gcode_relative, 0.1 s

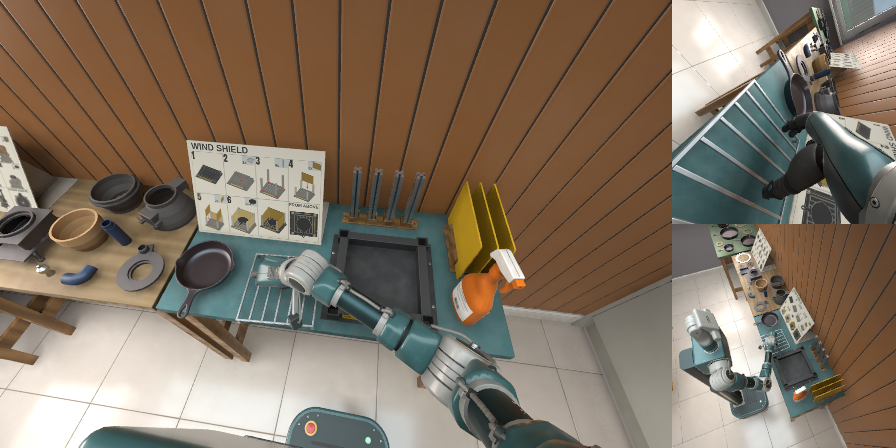R 429 220 868, 38 2 -92, -7 100 0, 87, tips 15 -4 125, 24 98 125, 6 98 126, -10 40 66, -22 39 59. Base. Camera 126 11 1560, 60 10 -79, 17 -99 0

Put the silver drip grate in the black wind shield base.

G91 G1 X0.0 Y0.1 Z-8.8 A0.0 B0.0 C0.0 S86.5
